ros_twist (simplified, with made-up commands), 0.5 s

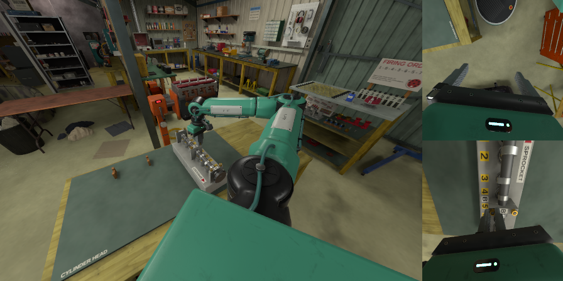R 390 -593 181, 0 0 -100, 31 95 0, 11. L 377 297 574, -1 0 -100, -57 82 0, 110. Base. Head -66 38. Camera 89 -79 662, 32 -71 -62, -91 -41 0

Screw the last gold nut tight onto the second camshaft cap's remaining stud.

right_twist: {linear: {x: 0.000, y: 0.000, z: 0.000}, angular: {x: 0.00, y: 0.00, z: -1.16}}
right_gripper: {position: 0.000}
left_twist: {linear: {x: 0.000, y: 0.000, z: 0.000}, angular: {x: 0.00, y: 0.00, z: 0.00}}
left_gripper: {position: 0.110}
cmd_vel: {linear: {x: 0.000, y: 0.000}, angular: {z: 0.000}}
head: {pan: 0.00, tilt: 0.00}
